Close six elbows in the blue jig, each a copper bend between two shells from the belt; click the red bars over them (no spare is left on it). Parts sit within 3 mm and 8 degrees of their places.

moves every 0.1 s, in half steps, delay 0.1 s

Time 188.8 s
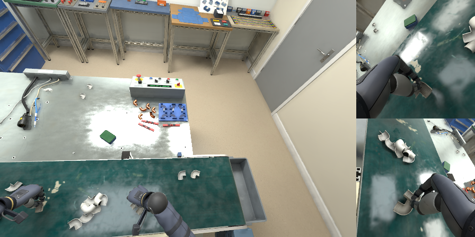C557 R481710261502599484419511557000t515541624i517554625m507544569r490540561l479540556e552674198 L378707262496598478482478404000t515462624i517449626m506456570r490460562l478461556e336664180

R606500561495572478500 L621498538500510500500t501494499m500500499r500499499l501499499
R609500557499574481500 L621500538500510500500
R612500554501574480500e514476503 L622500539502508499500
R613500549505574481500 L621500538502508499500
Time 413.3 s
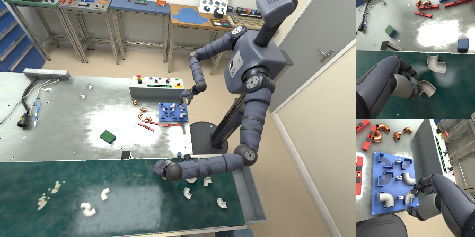C557 R546721434516598491414519548031t515524625i524570626m507570625r490540566l479540559e558670507 L510715296515597483569477431004t515467624i516440626m507456574r490460566l479461559e593647301

R531406582489470483500e514438609 L500510500t500496500i500505500
R532400573494480491500e507430588 L501506497t500495500
R526396565499490503500e489404565 Lt500495500i501506500
R491406553506504515500e470388544 L500502500t500495500i501506499
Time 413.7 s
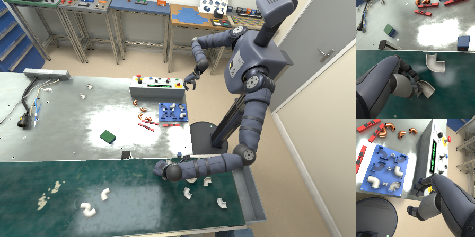C557 R553700452530595489409532526031t515524625i524570626m507570625r490540566l479540559e560656531 L510717297515597483569477431000t515464624i516443626m507456574r490460566l479461559e593648301

R452426541510516524500e464388517 L500502500t500496500
R425464517514522529500e454410482
R416498495514522529500e449434454 L500496500t500498499i500503499m500500499r500500499
R435510488511518522500e457454453 L500474504500502500500m500500498r500500498l500500499
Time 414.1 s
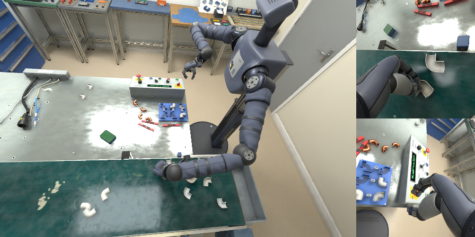C557 R544684461512599493408514536031t515524625i524570626m507570625r490540566l479540559e552633535 L510717297514597483569478431000t515461625i516447626m507456574r490460566l479461559e593648302

R460506492508512514500e472470464 L500450515500504500500m500500498l500500498
R484502498e486482482 L499432550501512502500m500500498r500499498
R498500501 L498426587501518502500
L498444613502520499500
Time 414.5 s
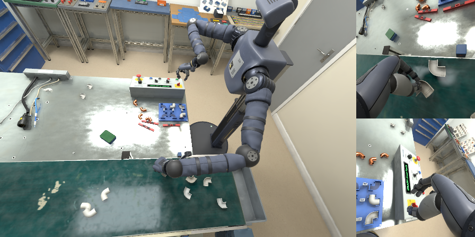C557 R534686458500600498411501545031t515524625i524570626m507570625r490540566l479540559e546626527 L510708301513598482566478428000t515461624i516447625m507456572r490460564l478461557e594644299

L498468624502522499500e483504507
L495488627504522499500e476518514
L495498627504522499500
L497500631504522500500
